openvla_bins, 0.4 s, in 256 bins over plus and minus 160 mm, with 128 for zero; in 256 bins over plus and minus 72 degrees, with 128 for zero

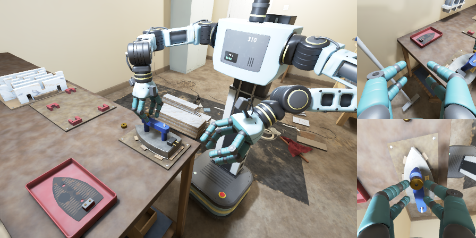R -112 -15 659, 4 87 49, 69 -38 62, 27, tips 19 -21 132, 19 22 131, -19 22 131, -19 -22 131. L 88 77 448, -82 57 12, -27 -56 78, 39, tips 19 28 131, 19 -28 131, -19 -28 131, -19 28 131. Base. Camera 491, 5 -82 -57

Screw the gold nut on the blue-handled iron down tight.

125 129 126 127 149 142 10 128 145 119 128 103 113 128 103 113 128 153 114 128 128 128 128 128 128 90 128 128 128 128 128 128 128 128 128 128 128 128 128 128 128
